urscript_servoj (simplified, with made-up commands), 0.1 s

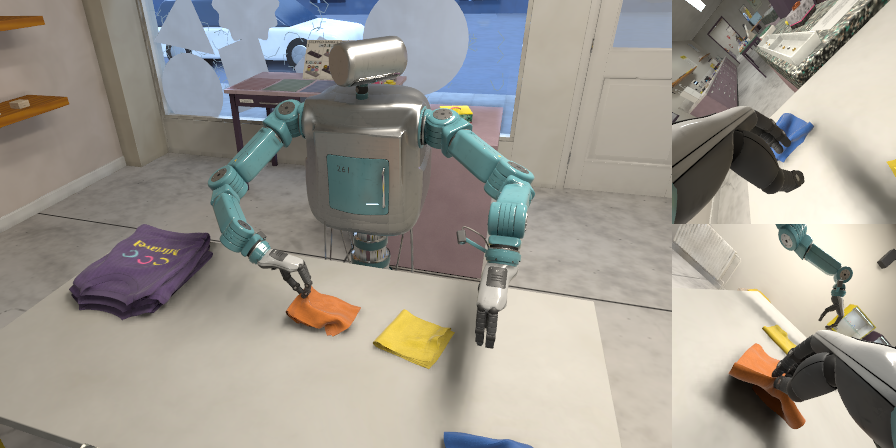R joints 66 27 -66 72 109 -56 -65, 537 -31 865, 1 33 -94, 3 94 33, 0, tips 15 47 122, 23 55 125, 4 55 125. L joints 81 45 -56 56 64 -63 5, 679 428 968, 0 0 -100, -100 0 0, 39, tips 15 -20 124, 21 -74 125, 4 -75 126. Torso joints 278. Base. Camera 1458 420 1618, -82 -31 -48, -33 94 -4
right: servoj([1.1582, 0.4659, -1.1501, 1.2625, 1.9062, -0.9687, -1.1275])
right: rq_move(255)
right: set_thumb([0.015, 0.047, 0.122])
right: set_index([0.023, 0.055, 0.125])
right: set_middle([0.004, 0.055, 0.125])
left: servoj([1.4162, 0.7918, -0.9700, 0.9760, 1.1159, -1.1070, 0.0904])
left: rq_move(150)
left: set_thumb([0.015, -0.020, 0.124])
left: set_index([0.021, -0.074, 0.125])
left: set_middle([0.004, -0.075, 0.126])
set_torso([0.278])
set_base([0.000, 0.000, 0.0000])

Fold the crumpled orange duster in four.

right: servoj([1.2295, 0.4913, -1.1862, 1.3277, 1.8474, -0.9974, -1.0042])
right: set_thumb([0.020, 0.073, 0.107])
right: set_index([0.019, 0.035, 0.115])
right: set_middle([0.005, 0.046, 0.120])
left: set_middle([0.004, -0.074, 0.126])
